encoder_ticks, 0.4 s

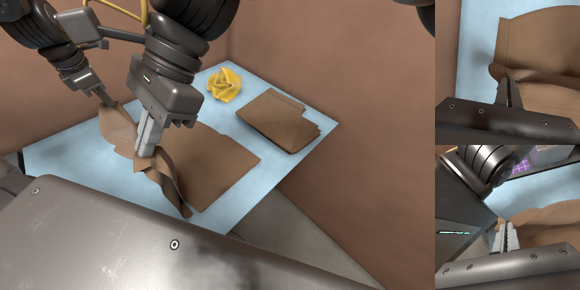R joints 119 -9 -76 101 -52 44 -99, 224 176 1143, -49 32 -81, 54 84 0, 3. L joints 157 67 -138 127 -84 21 109, 393 455 1035, 15 -1 -99, -54 -84 -7, 4. Torso joints 664. Base. Head 17 54. Camera 119 22 1349, 56 17 -81, 30 -96 0
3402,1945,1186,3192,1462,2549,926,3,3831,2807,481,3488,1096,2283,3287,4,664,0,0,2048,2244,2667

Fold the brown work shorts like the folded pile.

3403,1945,1186,3192,1462,2549,927,1,3832,2807,481,3489,1095,2283,3288,2,664,0,0,2048,2245,2666
